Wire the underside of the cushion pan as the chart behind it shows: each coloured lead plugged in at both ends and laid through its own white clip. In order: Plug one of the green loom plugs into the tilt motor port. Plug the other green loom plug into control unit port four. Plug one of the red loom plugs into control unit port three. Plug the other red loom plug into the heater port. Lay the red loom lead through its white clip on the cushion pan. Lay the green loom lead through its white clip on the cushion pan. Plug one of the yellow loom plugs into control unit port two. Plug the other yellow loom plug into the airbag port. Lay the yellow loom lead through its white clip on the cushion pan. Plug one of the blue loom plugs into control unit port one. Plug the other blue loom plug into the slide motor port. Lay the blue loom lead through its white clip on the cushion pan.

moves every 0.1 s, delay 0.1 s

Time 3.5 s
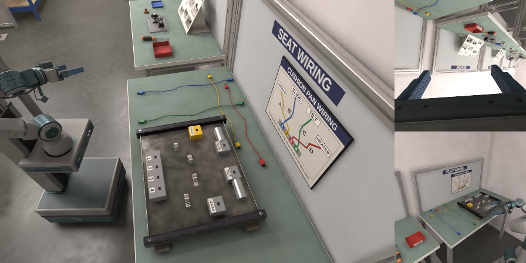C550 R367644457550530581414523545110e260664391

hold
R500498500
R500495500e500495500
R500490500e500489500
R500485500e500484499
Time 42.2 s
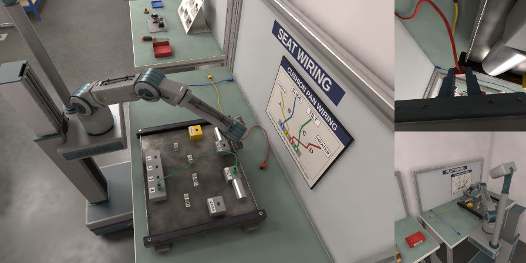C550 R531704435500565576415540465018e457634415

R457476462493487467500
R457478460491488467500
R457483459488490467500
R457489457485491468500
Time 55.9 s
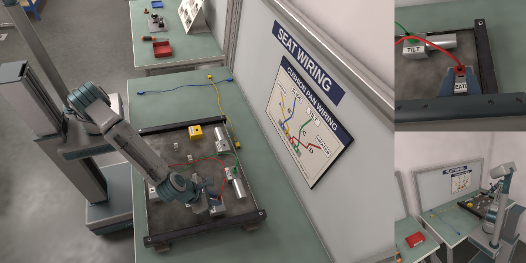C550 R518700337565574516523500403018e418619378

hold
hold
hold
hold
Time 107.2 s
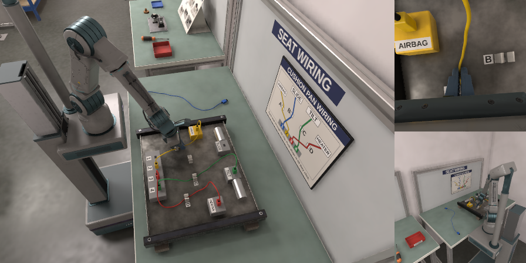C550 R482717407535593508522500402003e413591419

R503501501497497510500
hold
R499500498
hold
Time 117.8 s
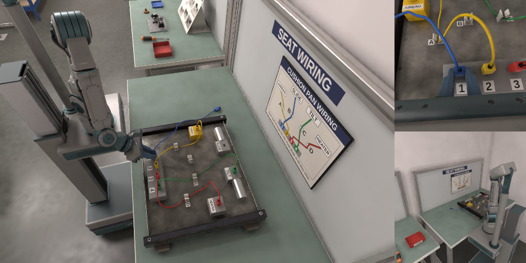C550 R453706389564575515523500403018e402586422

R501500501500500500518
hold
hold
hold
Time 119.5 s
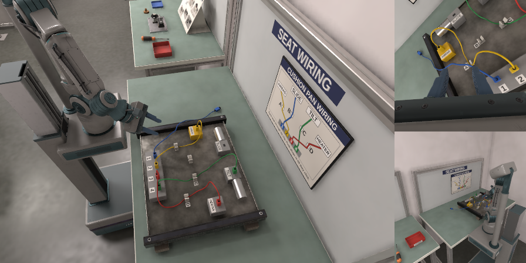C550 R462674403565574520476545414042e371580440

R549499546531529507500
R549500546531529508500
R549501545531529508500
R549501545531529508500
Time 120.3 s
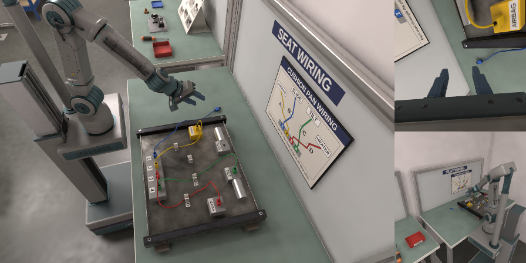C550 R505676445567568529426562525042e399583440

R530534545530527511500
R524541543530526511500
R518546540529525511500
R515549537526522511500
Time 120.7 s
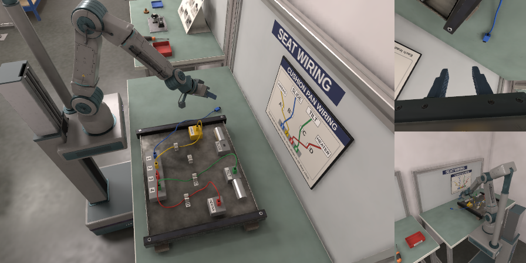C550 R517690464567566534437528572042e418590444

R512550534519517508500
R510547530513511505500
R506539519506506502500
R503529508
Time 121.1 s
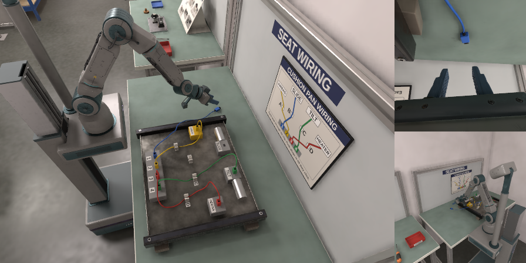C550 R522710479567564536452500588042e434601453

R501516503
R501506500500500500500
hold
hold
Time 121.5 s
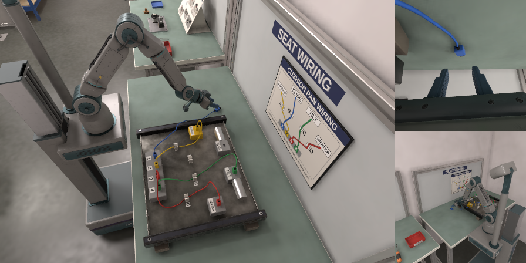C550 R523716480568564536453500588042e437604455

R503508503500499500500
R507516506
R508522507500498500500
R506521505500498500500
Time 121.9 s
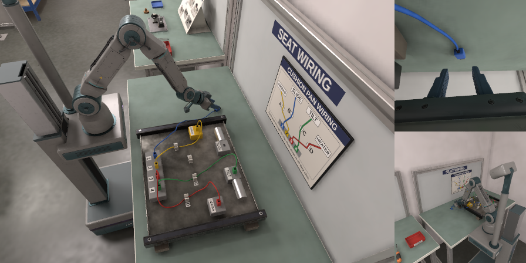C550 R524719481568564536452500588042e439606456

R503517502
R502512501
R500508500
R499506499
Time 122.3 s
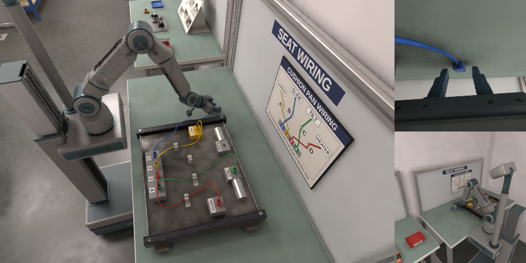C550 R526727482567564538451500587042e445612458

R500503500
hold
hold
R500500500500500500460
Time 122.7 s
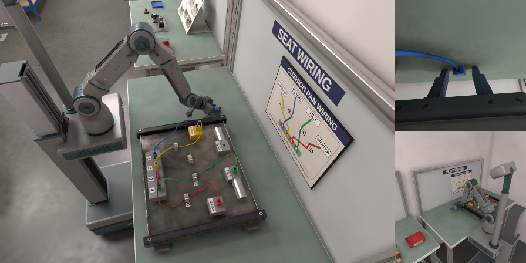C550 R526728482567564538451500587042e445613459

R500500500500500500460
R500500500500500500476
hold
hold
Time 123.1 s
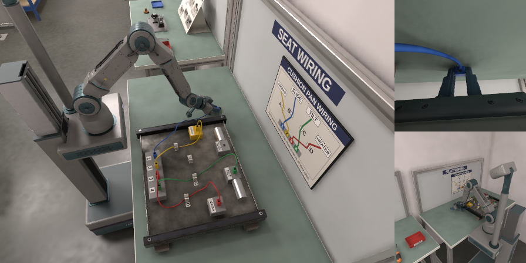C550 R526728482567564538451500587018e445613459

hold
R500485499
R499467498
R495450493498498499500
R491441488496496498500
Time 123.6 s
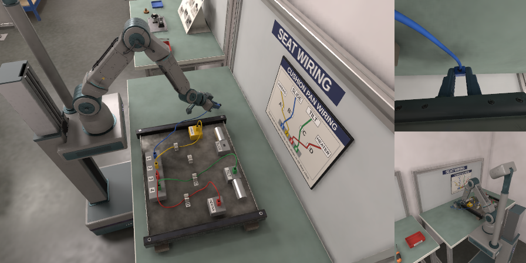C550 R525719482567564538451500587018e442608457

R488438484493493496500
R487437482490490493500
R487438481485487490500
R488438481482485488500
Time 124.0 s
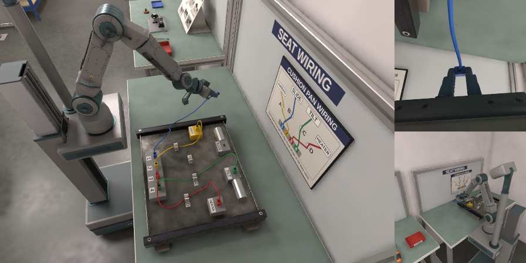C550 R520692475568563538442516580018e423593447

R487438481481483488500
R487438480480483488500
R488438480479483488500
R489439479479484488500
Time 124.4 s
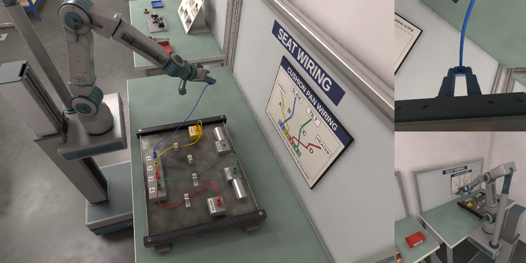C550 R514666466571561536431547555018e402584443

R492440475479484488500
R495442470478484489500
R500446465478484490500
R505450460478484490500
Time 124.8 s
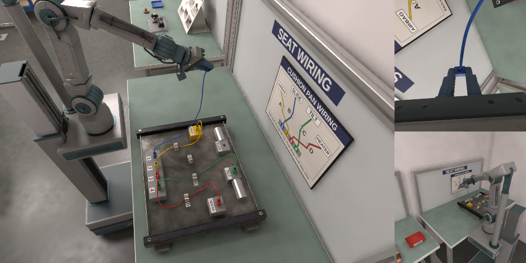C550 R511641455573560534433571519018e386581442

R511456454477484490500
R516463450477484491500
R520472445477484492500
R522481441477484492500
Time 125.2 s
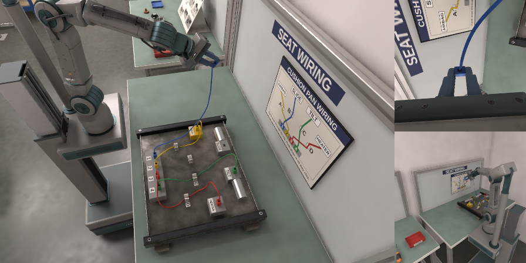C550 R516623435573560531443580479018e387581440

R522489439477484492500
R522497440477485493500
R520508446478486495500
R517519455480486496500
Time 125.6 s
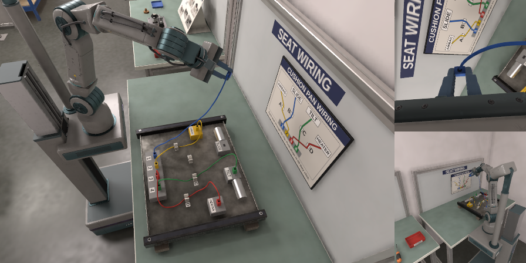C550 R525619410573563527461571441018e402584434

R512531467482487496500
R508542478482487496500
R504552490480485497500
R500560499477484498500
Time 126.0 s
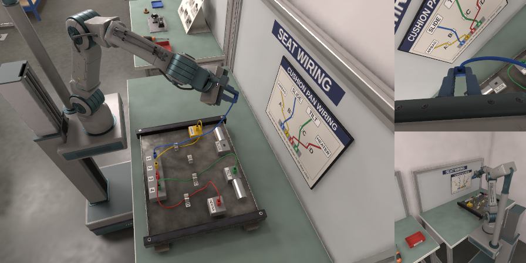C550 R530634397572565524479553418018e412589427

R498564506476483498500
R496564510477482498500
R495561510479483499500
R495556510482485500500
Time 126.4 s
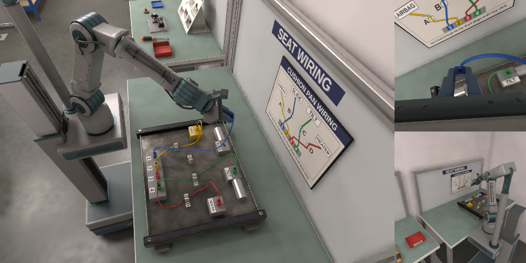C550 R530661399569570519504523403018e415591426

R496550511486488500500
R496548510489491500500
R496550508492493500500
R497552507495495501500e514514479
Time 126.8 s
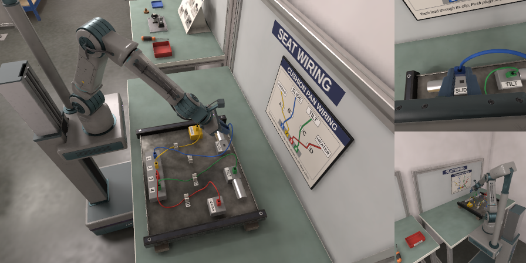C550 R528683404566573516520504402018e420593423

R498544504497498501500e513514478
R499531501e509511483
R499515501e505506491
Re501502497
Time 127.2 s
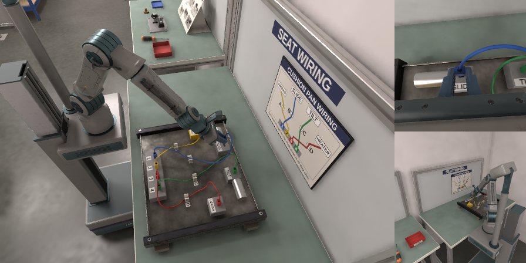C550 R528699405565574515523500403018e425599415

hold
hold
hold
R500506499500499501500
R500510499
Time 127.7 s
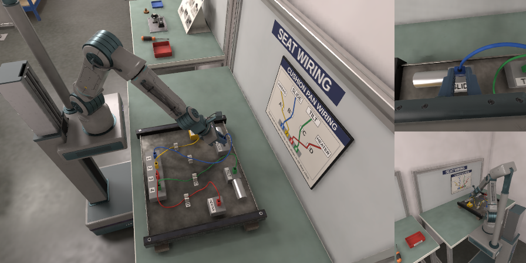C550 R528700405565574515523500403018e426600414

R501511499
R502507500
R501506501
R500507501500500501500
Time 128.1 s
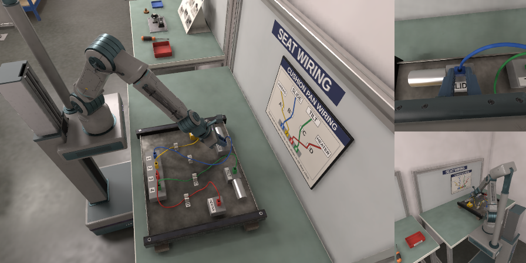C550 R528703405564575516523500403018e427601412

R500509500
R501510500499500502500
R501511500
R501512500499500503500
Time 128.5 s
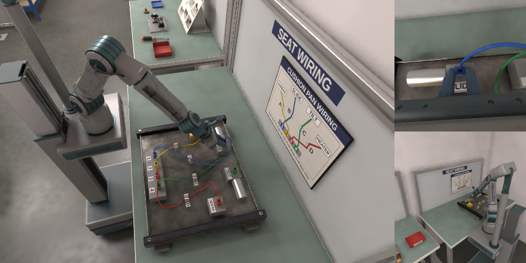C550 R528705405564575516523500403018e428602411

R501510500
hold
R500505500500500501500
R500502500501500500500
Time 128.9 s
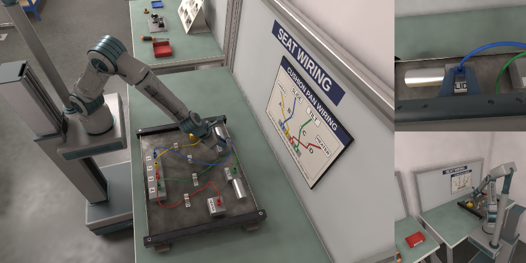C550 R528706405563576515523500403018e429602412

R500500500
R500500500500500499500
R500499500
hold
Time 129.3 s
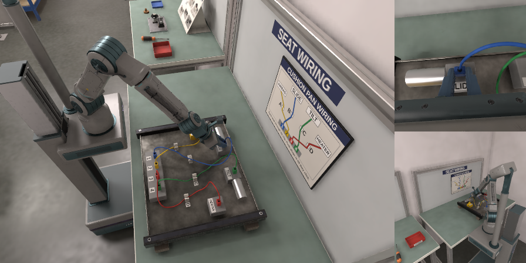C550 R528706405564575515523500403018e428602411

hold
hold
R500499500500500500518
hold
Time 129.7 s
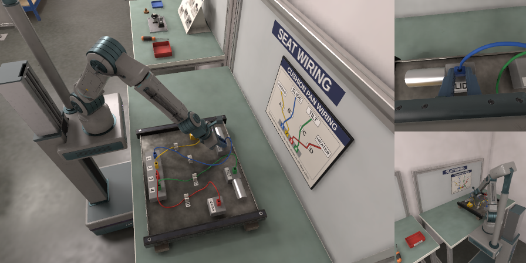C550 R528706405564575515524500403020e428602411

R500500500
hold
R498499499
R487489497
R475478494501501501500
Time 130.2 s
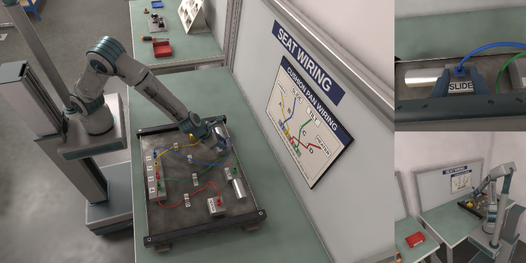C550 R527705405564575515524500403036e426601411

R464465492504504503500
R461459492507508505488
R466460489508513510500
R474468482508516514500
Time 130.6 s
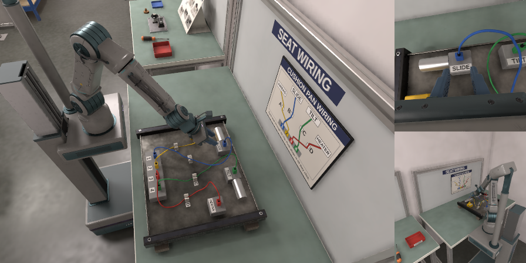C550 R515693402562577515518505402027e415592418

R483483468505521519500
R489498455502526523500
R500513455497529523500
R509524463493527521500
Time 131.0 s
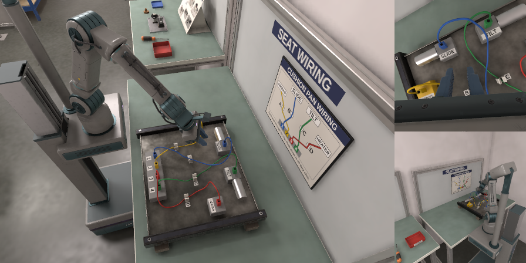C550 R506684389544590506485514402024e415590426

R511528477494519514500
R508525487496509506500
R503515494498503502500
hold
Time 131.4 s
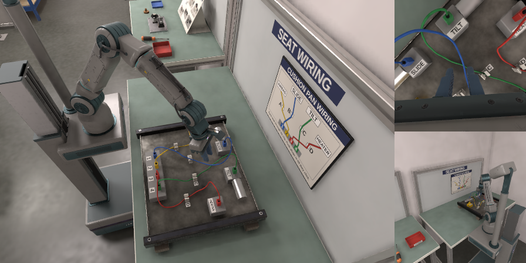C550 R509694378524597490457501410024e431599429

R501501501
hold
R500501500500500501500
R499507499502496506500
